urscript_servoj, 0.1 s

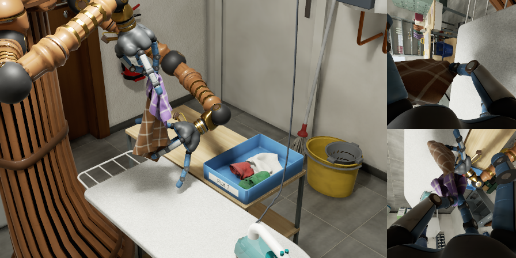R joints 55 96 -65 130 100 -90 38, 551 -147 1372, 24 20 -95, 73 61 31, 0, tips 0 6 171, 115 0 177, 11 16 183, -116 0 177. L joints 26 51 -81 76 116 -90 -33, 529 -95 1021, -68 -61 -41, -43 78 -46, 0, tips 0 5 175, 139 0 161, 0 -13 178, -140 0 160. Torso joints 483. Base. Camera 1269 -1575 2124, -32 80 -52, 93 36 -2
servoj([0.9616, 1.6730, -1.1359, 2.2713, 1.7396, -1.5781, 0.6577]) # right
rq_move(255) # right
set_thumb([0.000, 0.006, 0.171]) # right
set_index([0.115, 0.000, 0.177]) # right
set_middle([0.011, 0.016, 0.183]) # right
set_ring([-0.116, 0.000, 0.177]) # right
servoj([0.4556, 0.8843, -1.4115, 1.3217, 2.0188, -1.5689, -0.5675]) # left
rq_move(255) # left
set_thumb([0.000, 0.005, 0.175]) # left
set_index([0.139, 0.000, 0.161]) # left
set_middle([0.000, -0.013, 0.178]) # left
set_ring([-0.140, 0.000, 0.160]) # left
set_torso([0.483])
set_base([0.000, 0.000, 0.0000])

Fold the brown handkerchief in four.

servoj([0.9797, 1.6614, -1.1377, 2.2788, 1.7347, -1.5794, 0.6444]) # right
set_thumb([0.000, 0.017, 0.163]) # right
set_middle([0.000, -0.030, 0.149]) # right
servoj([0.4616, 0.8851, -1.4131, 1.3259, 2.0168, -1.5672, -0.5544]) # left
set_thumb([0.000, 0.001, 0.173]) # left
set_index([0.140, 0.000, 0.160]) # left
set_middle([0.000, -0.001, 0.171]) # left
set_ring([-0.141, -0.001, 0.159]) # left
set_base([0.000, 0.000, -0.0002])
